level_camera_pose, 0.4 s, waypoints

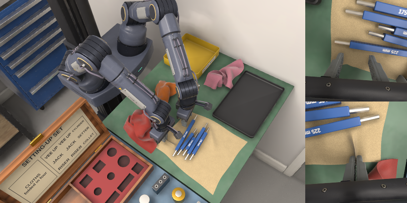R -63 1077 522, 0 100 0, -62 0 -78, 2. L 41 1063 605, 0 100 0, -45 0 -89, 50. Camera 1091, -9 83 55, 99 10 0
R484769381500600500438500422002 L510766401500600500455500411050

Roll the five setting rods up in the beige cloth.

R484769381500600500437500422000 L510769401500600500455500411050
